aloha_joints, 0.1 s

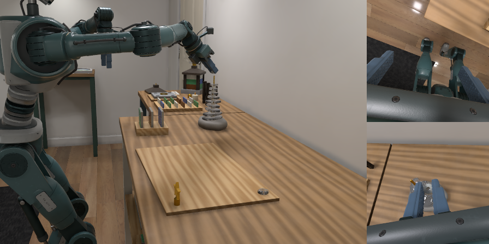R joints 96 31 -88 81 -118 64 48, 676 -137 249, 69 9 -71, 14 -99 1, 15. L joints 102 51 -76 130 -68 102 -97, 309 170 250, 0 0 -100, 0 -100 0, 110. Torso joints 412. Base. Camera 19 -1359 387, 39 89 -25, 92 -39 2
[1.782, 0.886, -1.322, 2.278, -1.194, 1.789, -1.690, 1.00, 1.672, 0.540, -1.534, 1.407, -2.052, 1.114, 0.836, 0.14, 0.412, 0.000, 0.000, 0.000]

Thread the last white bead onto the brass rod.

[1.782, 0.885, -1.322, 2.277, -1.194, 1.789, -1.689, 1.00, 1.655, 0.455, -1.527, 1.301, -2.045, 1.072, 0.778, 0.00, 0.412, 0.000, 0.000, 0.000]
